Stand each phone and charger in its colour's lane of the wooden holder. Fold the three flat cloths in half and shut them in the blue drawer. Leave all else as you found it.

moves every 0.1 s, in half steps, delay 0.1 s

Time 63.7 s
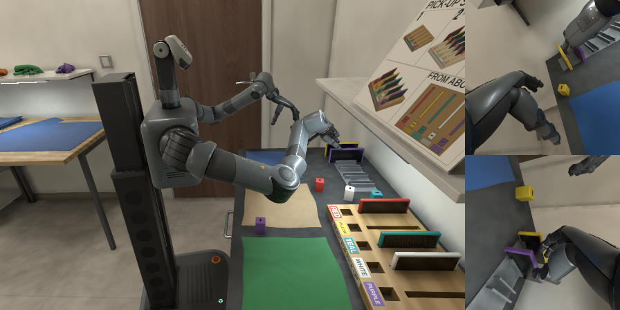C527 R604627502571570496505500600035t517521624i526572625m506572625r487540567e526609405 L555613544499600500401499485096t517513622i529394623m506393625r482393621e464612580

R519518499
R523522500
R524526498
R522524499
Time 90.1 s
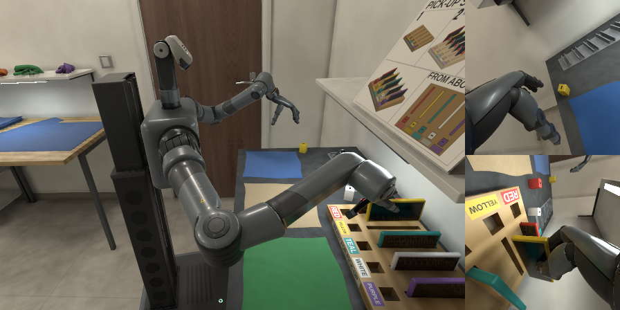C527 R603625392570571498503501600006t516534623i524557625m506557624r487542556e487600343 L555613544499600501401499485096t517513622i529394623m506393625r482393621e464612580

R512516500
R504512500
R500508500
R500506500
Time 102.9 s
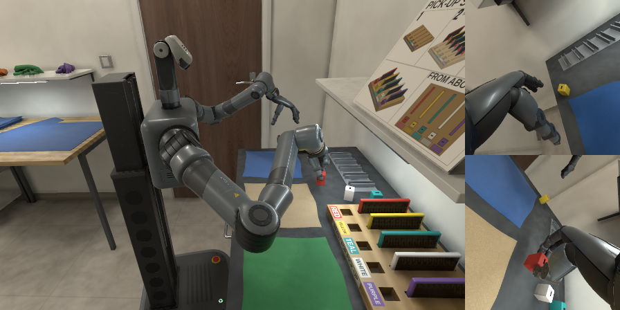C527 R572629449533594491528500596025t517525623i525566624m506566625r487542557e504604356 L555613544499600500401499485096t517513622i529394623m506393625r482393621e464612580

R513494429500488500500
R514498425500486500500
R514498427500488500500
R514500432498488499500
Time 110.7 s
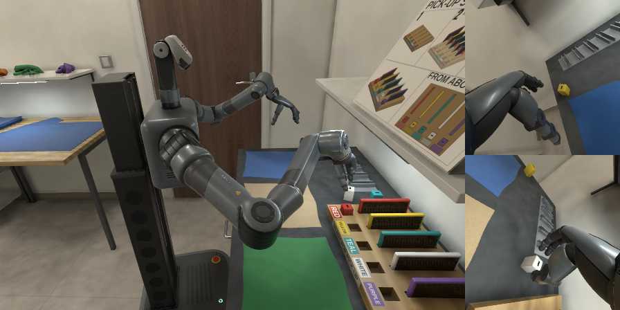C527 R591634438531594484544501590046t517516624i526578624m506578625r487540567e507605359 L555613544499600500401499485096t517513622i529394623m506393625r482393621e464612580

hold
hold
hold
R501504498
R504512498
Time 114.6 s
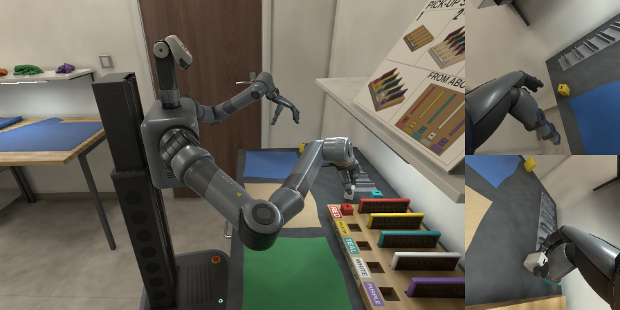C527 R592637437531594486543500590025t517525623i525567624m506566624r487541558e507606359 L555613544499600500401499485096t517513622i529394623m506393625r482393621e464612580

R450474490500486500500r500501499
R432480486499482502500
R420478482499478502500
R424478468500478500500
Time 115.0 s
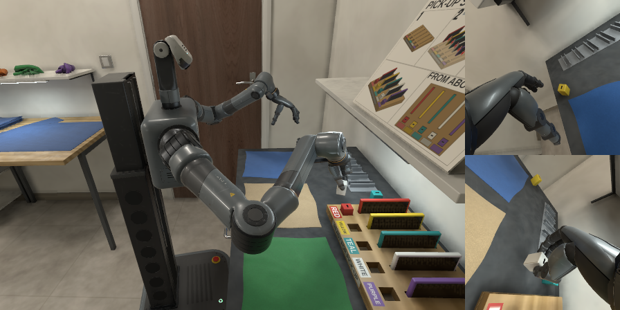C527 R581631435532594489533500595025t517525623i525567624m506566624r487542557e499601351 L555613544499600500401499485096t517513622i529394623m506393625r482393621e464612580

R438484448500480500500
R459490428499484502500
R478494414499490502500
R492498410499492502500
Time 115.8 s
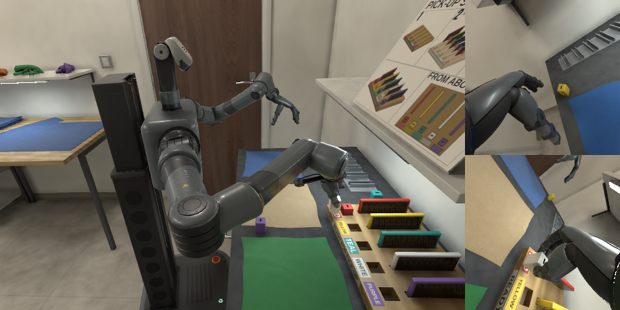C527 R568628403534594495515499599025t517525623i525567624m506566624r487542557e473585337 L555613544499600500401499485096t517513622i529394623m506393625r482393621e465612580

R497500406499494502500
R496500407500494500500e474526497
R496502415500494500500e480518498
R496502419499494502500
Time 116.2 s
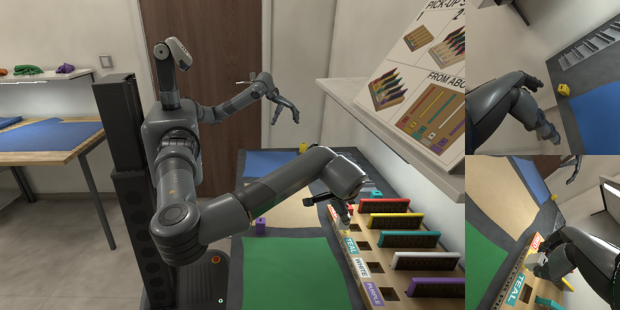C527 R567627384534594498510499600025t517525623i525567624m506566624r487542557e467589336 L555613544499600500401499485096t517513622i529394623m506393625r482393621e465611580

R496502426497496501500
R503500435497496501500
R512500440
R520500449500498500500
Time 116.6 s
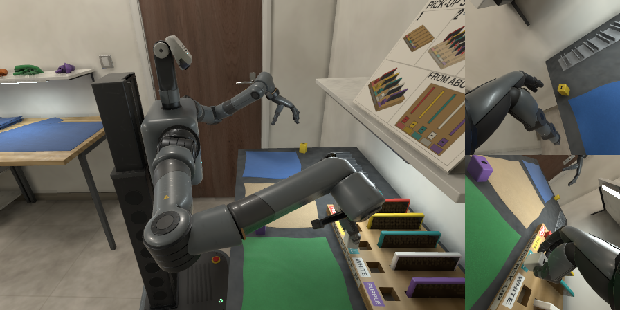C527 R567628369534594498506500600025t517525623i525567624m506566624r487542557e467592336 L555613544499600500401499485096t517513622i529394623m506393625r482393621e465612580

R526504459
R530504469
R531502479e531494506
R526502483e527496506
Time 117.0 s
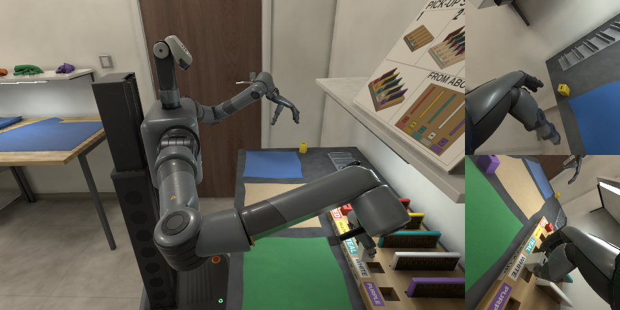C527 R573629360534594499505499600025t517525623i525567624m506566624r487542557e473592337 L555613544499600500401500485096t517513622i529394623m506393625r482393621e464612580

R521504487t503519495i499492498r500501500e522502506
R514508492e514502504
R506510497
R501508498
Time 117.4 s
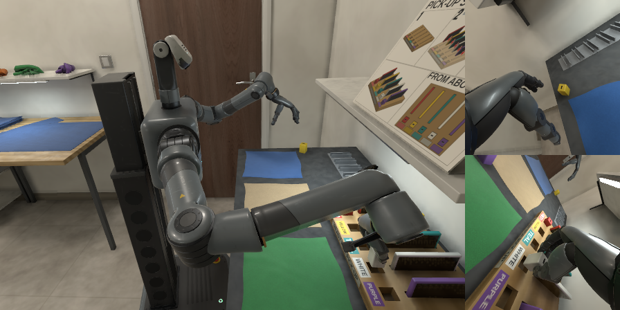C527 R577630358534594499505500600025t517525624i525567624m506566624r486543557e476592338 L555613544499600500401499485096t517513622i529394623m506393625r482393621e464612580

hold
hold
hold
R499500502
R500502500500498500500
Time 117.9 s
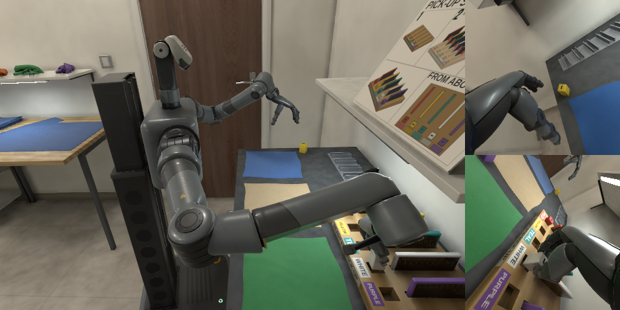C527 R577631358534594499505500600025t518525624i525567624m506566624r486543557e476592338 L555613544499600500401499485096t517513622i529394623m506393625r482393621e465612580

R500502500
R500504500502498501500
R498506499501496503500
R498508499
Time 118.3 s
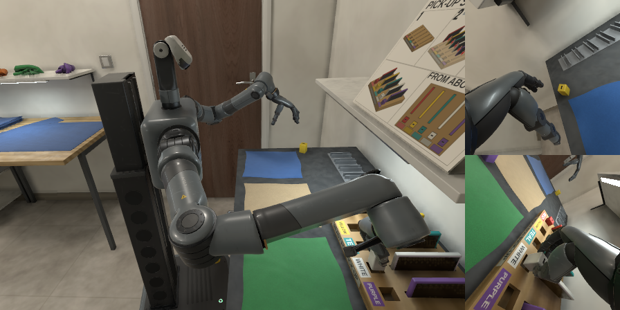C527 R577632358533594500503499600025t518525624i525567624m506566624r486543557e477593338 L555613544499600500401499485096t517513622i529394623m506393625r482393621e465612580

R500508500
R500508500
R500508500
R500510500
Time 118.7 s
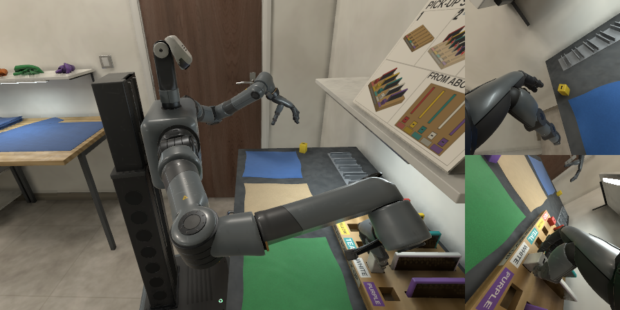C527 R577634358533594500503499600025t518525624i525567624m506566624r486543557e477594338 L555613544499600500401499485096t517513622i529394623m506393625r482393621e465612580

R500510500
R500508500
R500508500
R500508500
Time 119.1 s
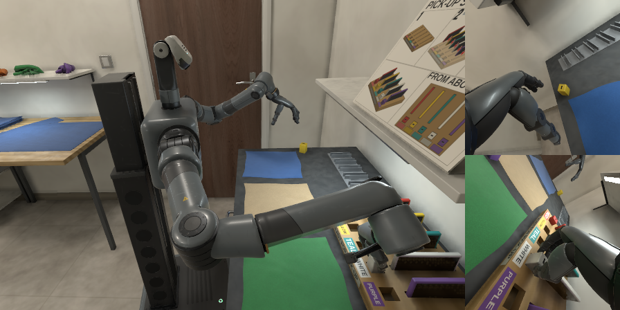C527 R577636358533594500503499600025t518525624i525567624m506566624r486543557e477595338 L555613544499600500401499485096t517513622i529394623m506393625r482393621e465612580

R500510500
R500510500
R500508500
R500508500
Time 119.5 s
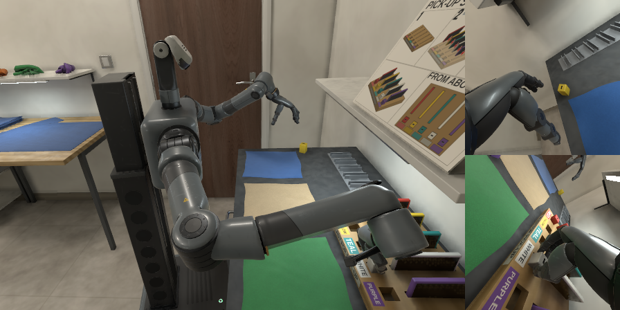C527 R577638358533594500503499600025t518525624i525567624m506566624r486543557e477596339 L555613544499600500401499485096t517513622i529394623m506393625r482393621e465612580

hold
R500500500
R500500500
hold
hold
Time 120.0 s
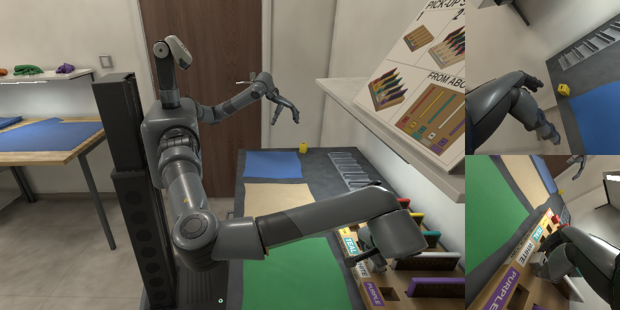C527 R577638358533594500503499600025t518525624i525567624m506566624r486543557e477596339 L555613544499600500401499485096t517513622i529394623m506393625r482393621e464612580

hold
Rt501519494
Rt501518495m500491497
Rt500509498i500496499m500495498
Rt501500500i500501500m500499500
Rt500499500m500501500
Rt500499500i500502500m500502500
Rt500498500i500502500m500502500
Rt500497500i500503500m500503500
Rt500492500i501508500m500509500r500499504
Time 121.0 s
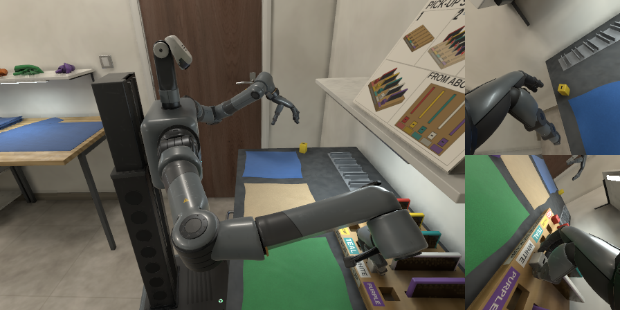C527 R577638358533594500503499600030t517523624i526570624m506569625r486543557e477596339 L555613544499600500401499485096t517513622i529394623m506393625r482393621e465612580

Rt500494500r500498506
Rr500498507
Rr500499505
Rr500499504
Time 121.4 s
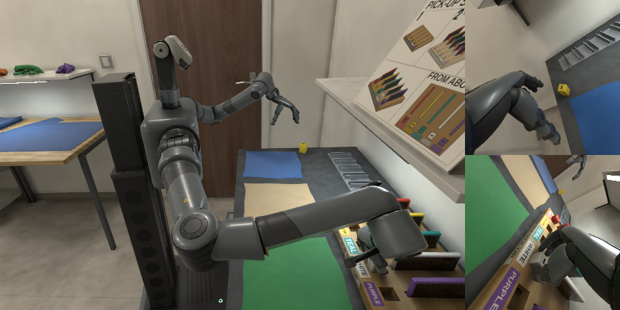C527 R577638358533594500503499600044t517517624i526577624m506577625r487541562e477596339 L555613544499600500401499485096t517513622i529394623m506393625r482393621e465612580

hold
Rr500500502
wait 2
R496490500
R490476501
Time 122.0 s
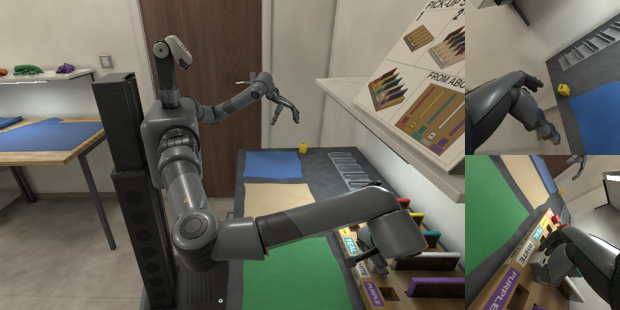C527 R577638358533594500503499600045t517516624i526577624m506577625r487540567e477595338 L555613544499600500401499485096t517513622i529394623m506393625r482393621e465612580

R485464503
R482456511
R479464536499502497500
R480476562499504497500
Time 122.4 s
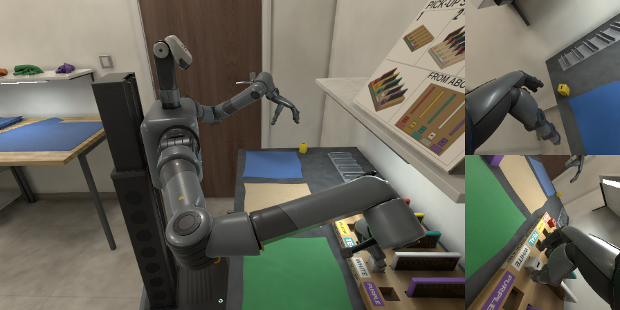C527 R574630360534594500503499600045t517516624i526577624m506577625r487540567e472592337 L555613544499600500401499485096t517513622i529394623m506393625r482393621e465612580

R487488583499504497500e484488495
R497494589501504498500e497486498
R503500592501504498500e511488502
R505502591e519494504
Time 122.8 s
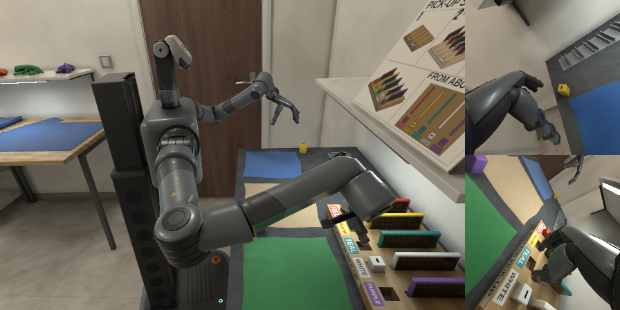C527 R572628377535594498506500600045t517516624i526577624m506577625r487540567e471589336 L554613544499600500401499485096t517513622i529394623m506393625r482393621e464612580

R507502592501502498500e527492506
R508500590
R508500590500502496500
R508500590500504496500
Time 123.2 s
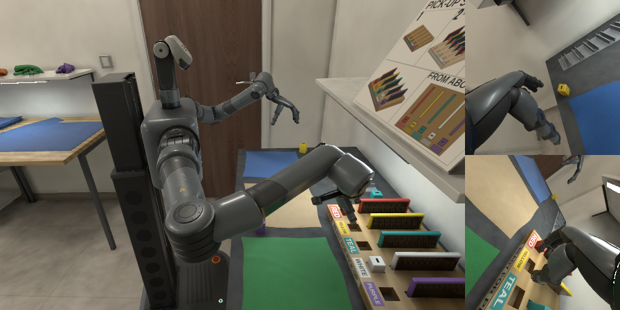C527 R573628396536593497508500600045t517516624i526577624m506577625r487540567e478588338 L555613544499600501401499485096t517513622i529394623m506393625r482393621e465612580

R508502590
R508502590501502498500
R511502589502502497500
R514502587502502497500
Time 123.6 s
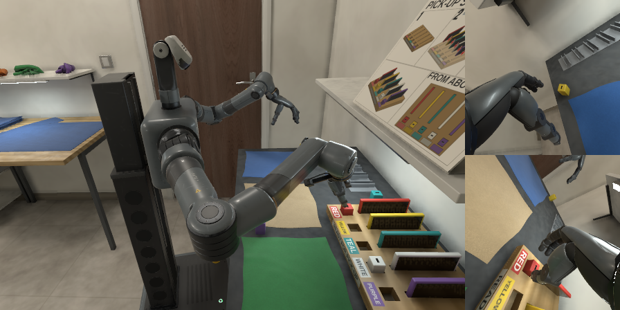C527 R575629413537593496510501599045t517516624i526577624m506577625r487540567e485592341 L555613544499600501401500485096t517513622i529394623m506393625r482393621e465612580

R529506574501502498500
R545510558501502498500
R559514534501502498500
R562514513
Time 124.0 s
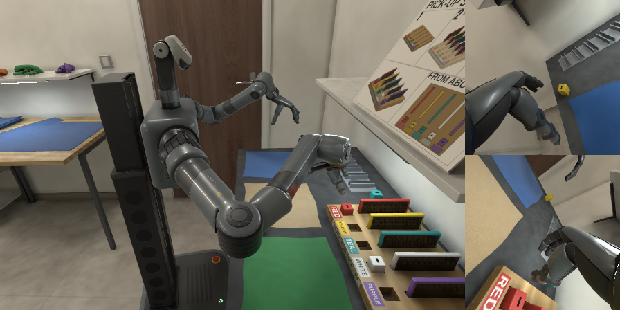C527 R583630431539592495512500599045t517516624i526577624m506577625r487540567e500600351 L555613544499600501401499485096t517513622i529394623m506393625r482393621e465612580

R558514499
R553512496
R547510495
R541508496
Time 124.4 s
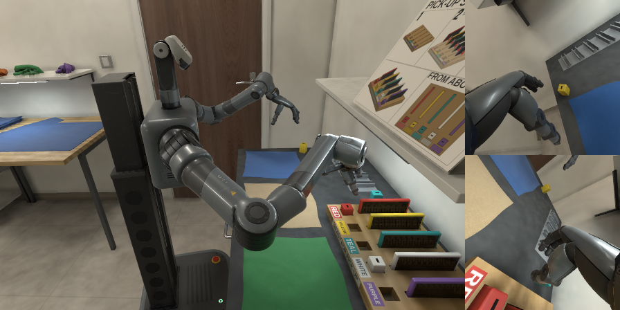C527 R595634431539592495512500599045t517516624i526577624m506577625r487540567e507603358 L555613544499600501401500485096t517513622i529394623m506393625r482393621e465612580

R534508497
R527506497
R520506498
R514502499
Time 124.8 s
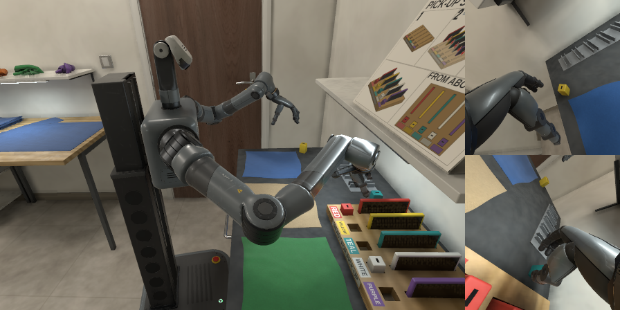C527 R602635430539592495512500599045t517516624i526577624m506577625r487540567e510604361 L555613544499600500401499485096t517513622i529394623m506393625r482393621e465612580

hold
hold
hold
R506504497
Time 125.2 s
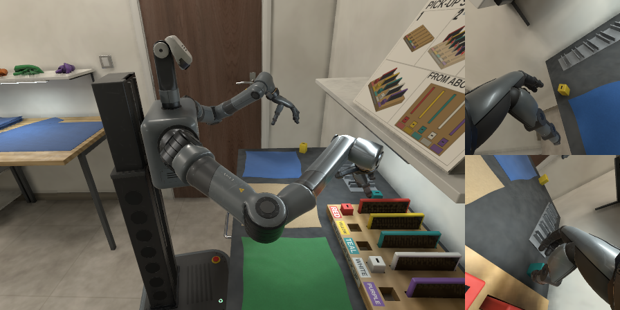C527 R603635430539592495512500599045t517516624i526577624m506577625r487540567e510604362 L555613544499600500401499485096t517513622i529394623m506393625r482393621e465612580

R514508496
R519510499
R522510499
R522510499
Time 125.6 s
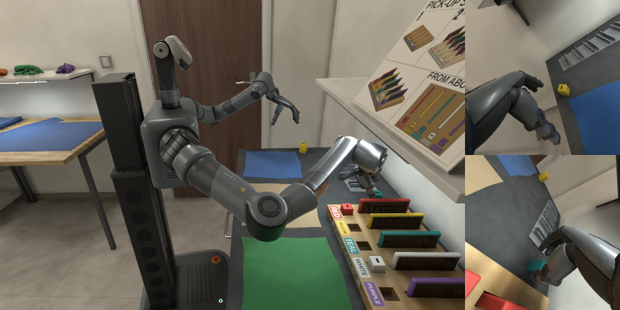C527 R607637430539592495512500599045t517516624i526577624m506577625r487540567e512604364 L555613544499600500401499485096t517513622i529394623m506393625r482393621e465612580

R521510496
R521510496
R518510497
R515506497
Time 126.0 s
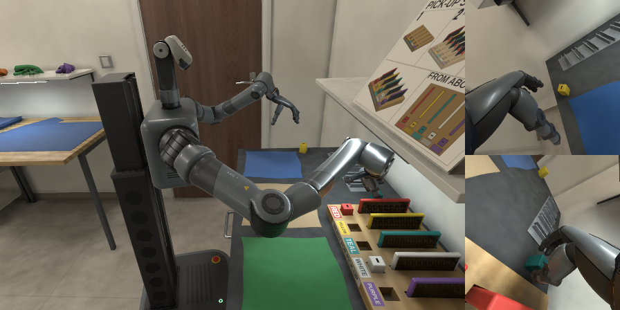C527 R612640429539592495512500599045t517516624i526577624m506577625r487540567e515605367 L555613544499600500401499485096t517513622i529394623m506393625r482393621e465612580

R510504499
R505502499
hold
hold
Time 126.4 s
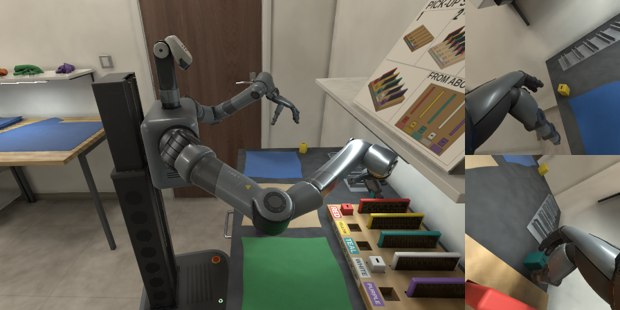C527 R613640429539592495512500599045t517516624i526577624m506577625r487540567e515605368 L555613544499600500401499485096t517513622i529394623m506393625r482393621e465612580

hold
Rt500505500i500496500m500495500
hold
Ri500496500m500495500
Rt499504500i500496500m500495500
Rt499504500i500496500m500495500
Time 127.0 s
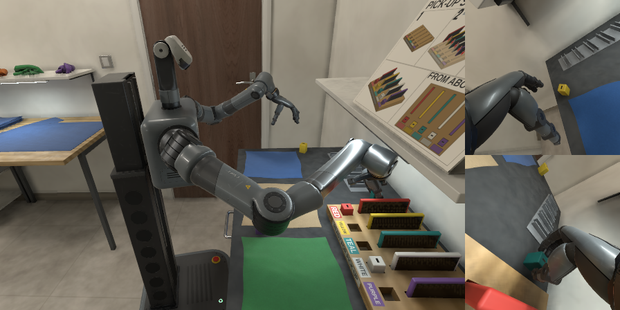C527 R613640429539592495512500599036t517520624i526573624m506572625r487540567e515605368 L555613544499600500401499485096t517513622i529394623m506393625r482393621e465612580

Rt500504500i500496500m500495500
Rt500504500i500496500m500495500
Rt500505500i500496500m500498500
Rt500499500i500496500m500500499
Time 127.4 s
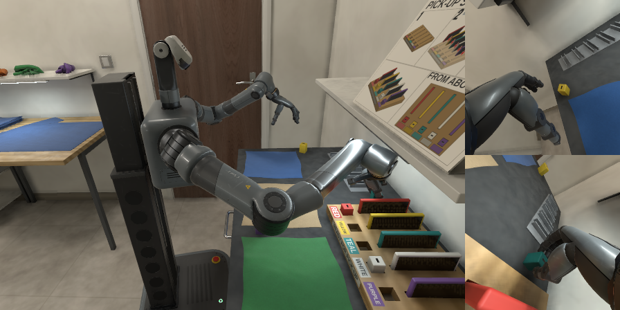C527 R613640429539592495512500599027t517524624i525568624m506567625r487540567e515605368 L555613544499600500401499485096t517513622i529394623m506393625r482393621e465612580

Rt500504499i500499500m500497499
Rt501512497i500496499m500493498r500500498
Rt502520495i500494498m500490497r500500497
Rt502521494i499492497
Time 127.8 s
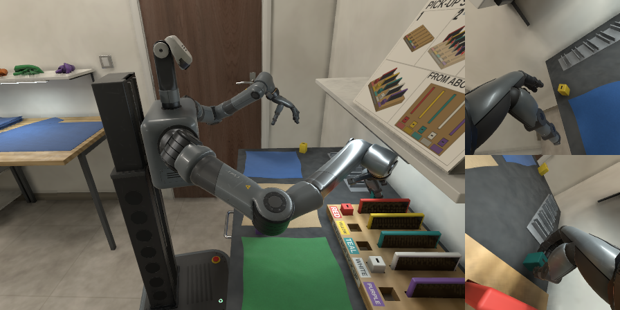C527 R613640429539592495512500599025t517525623i525568624m506566625r487540565e515605368 L555613544499600500401499485096t517513622i529394623m506393625r482393621e465612580

Ri499491497m500490496r500500497
Ri499491498m500489496r500500497
hold
Rr500500497
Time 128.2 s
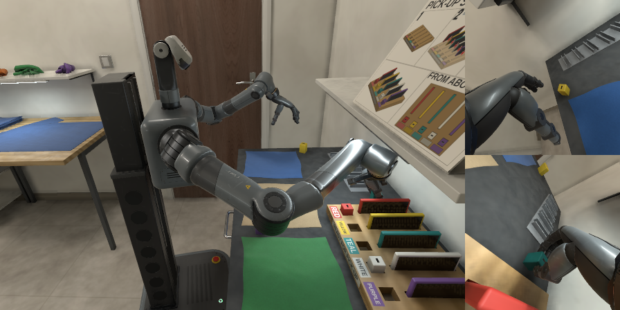C527 R613640429539592495512500599025t517526623i525568624m506566625r487541562e515605368 L555613544499600500401499485096t517513622i529394623m506393625r482393621e465612580

R497494501
R496486500
R487480502r500501497
R473480507
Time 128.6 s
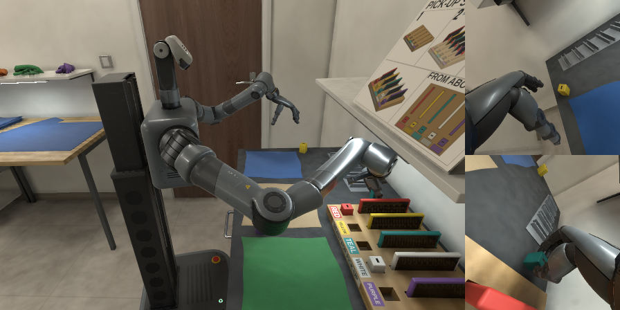C527 R612638429539592495512500599025t517526623i525568624m506566625r487541559e515604367 L555613544499600500401499485096t517513622i529394623m506393625r482393621e465612580

R456484509
R443488511
R430488513r500501499
R419486513500498500500e461492456
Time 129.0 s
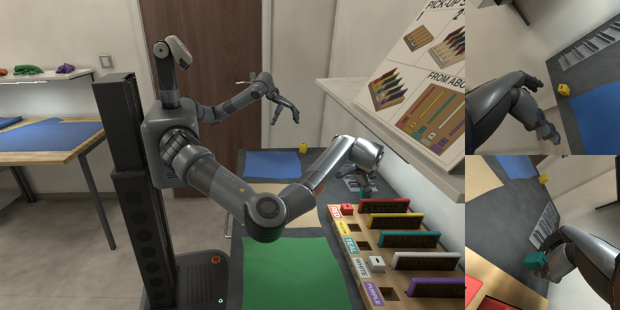C527 R600635431539592495512500599025t517526623i525568624m506566625r487542557e509604360 L555613544499600500401499485096t517513622i529394623m506393625r482393621e465612580

R412482512500496500500e457484454
R410480508499494502500
R413480503499494502500
R414480497501492503500
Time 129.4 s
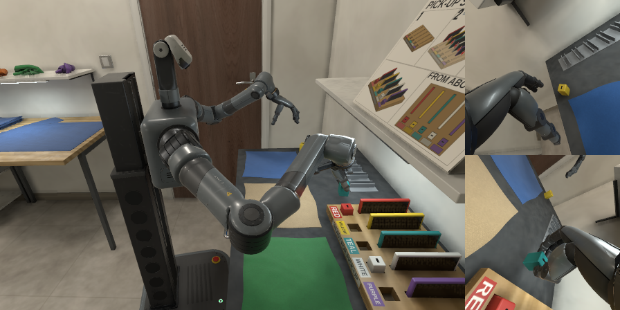C527 R581631433540592496509500600025t517526623i525568624m506566625r486542556e499600351 L555613544499600500401499485096t517513622i529394623m506393625r482393621e464612580

R426482476
R446486446500496500500
R469492422
R487498411
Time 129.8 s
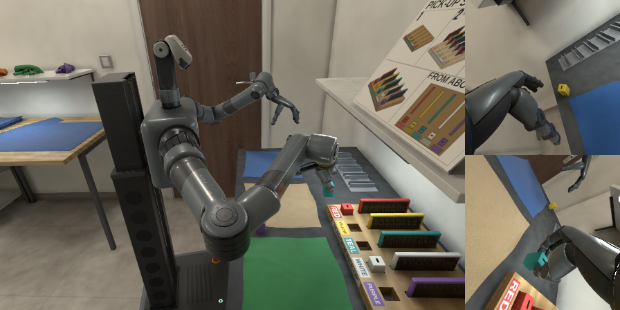C527 R569628423540592498506500600025t517526623i525568624m506566625r486542556e485592341 L554613544499600500401499485096t517513622i529394623m506393625r482393621e464612580

R496500407
R497500408
R496500410e452476486 Le499500502
R496500415e459490490 Le499500502
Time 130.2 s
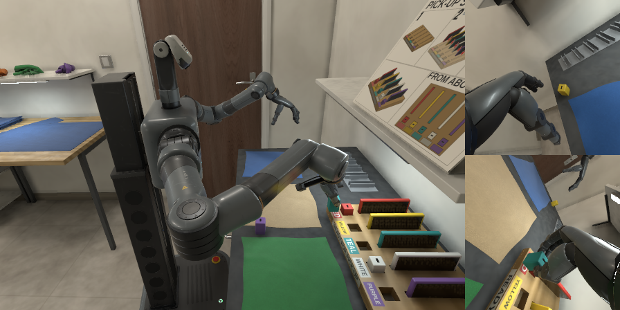C527 R568628404540592498506500600025t517526623i525568624m506566625r486542556e473586337 L555613544499600500401499485096t517513622i529394623m506393625r482393621e464612580

R497498422e466504492
R498498427
R504500433
R512500440
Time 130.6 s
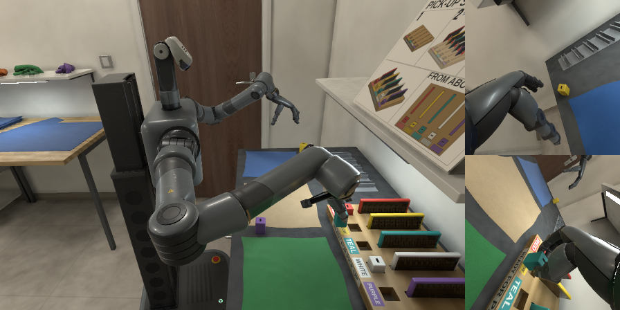C527 R568628388540592498505499600025t517526623i525568624m506566625r486542556e467589336 L555613544499600500401499485096t517513622i529394623m506393625r482393621e465612580

R520502449
R527502460
R530502471
R531502479
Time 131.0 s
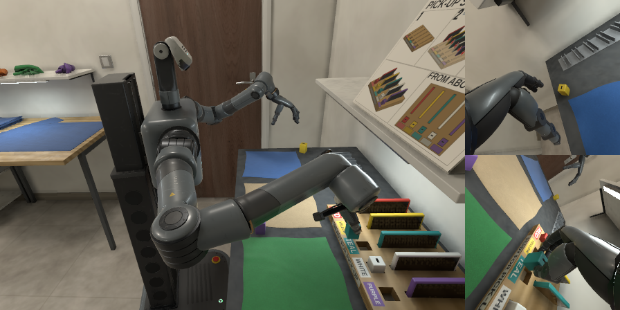C527 R573628379539592498505500600025t517526623i525568624m506566625r486542556e470590336 L555613544499600500401499485096t517513622i529394623m506393625r482393621e465612580

R526504483e520498505
R521506487e516500505
R514508492e514498504
R506510497e506502501
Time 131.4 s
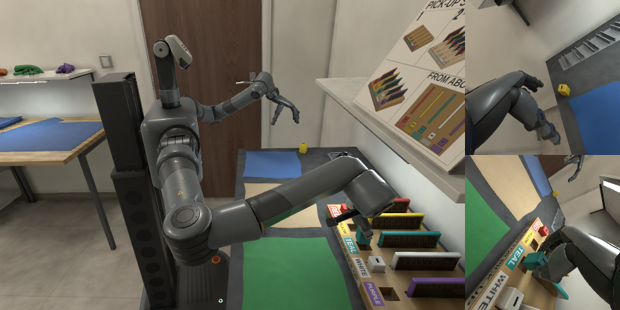C527 R578630376539592498505500600025t517526623i525568624m506566625r486542556e474590337 L555613544499600501401500485096t517513622i529394623m506393625r482393621e464611580

R501508498
hold
hold
hold
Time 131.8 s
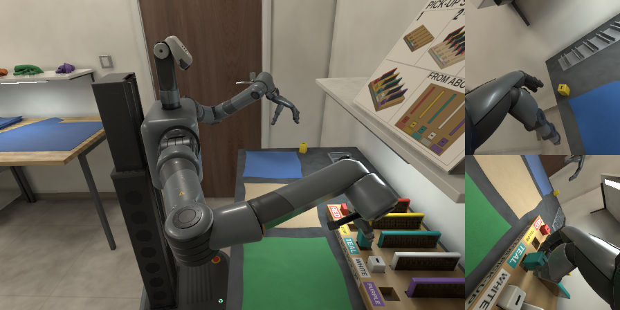C527 R578631376539592498505500600025t517526623i525568624m506566625r486542556e474590337 L555613544499600500401499485096t517513622i529394623m506393625r482393621e465612580

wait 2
R500500500500498500500
R501502498
R501504498498496499500
R501504498497496501500
R503502499499496502500
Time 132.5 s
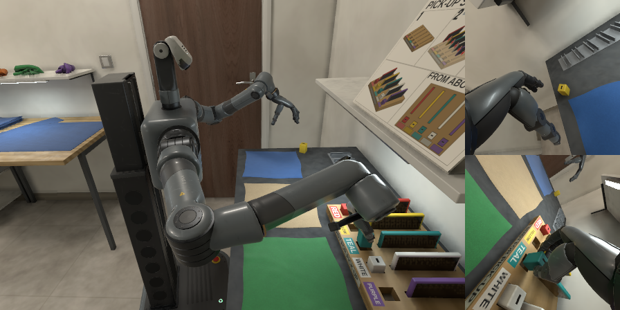C527 R578632375539592498503501600025t517526623i525568624m506566625r486542556e475591337 L555613544499600500401499485096t517513622i529394623m506393625r482393621e465612580

R503502499500496500500
R501504498
R498508499
R500510500
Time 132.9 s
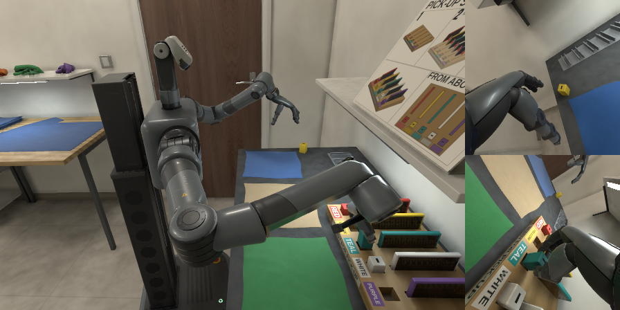C527 R578633375539592499501501600025t517526623i525568624m506566625r486542556e476592338 L555613544499600500401499485096t517513622i529394623m506393625r482393621e465612580

R500510500
R500508500
R500510500
R500510500
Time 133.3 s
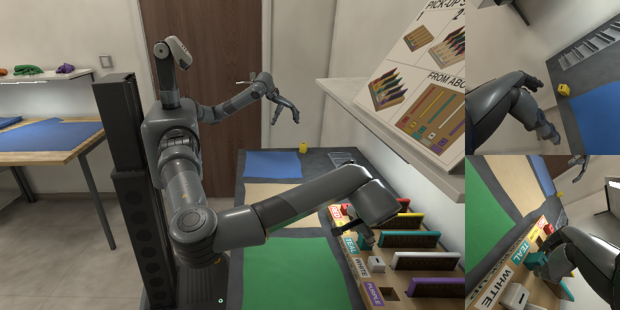C527 R578635375539592499501501600025t517526623i525568624m506566625r486542556e476593338 L555613544499600500401499485096t517513622i529394623m506393625r482393621e465612580

R500510500
R500508500
R500508500t501519495m500490497
R500510500
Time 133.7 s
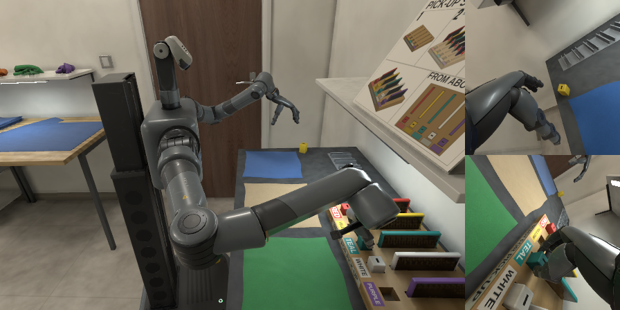C527 R578637375539592499501501600025t517526623i525568624m506566625r486542556e476594338 L555613544499600500401499485096t517513622i529394623m506393625r482393621e465612580

R500510500
R500510500
hold
R500500500
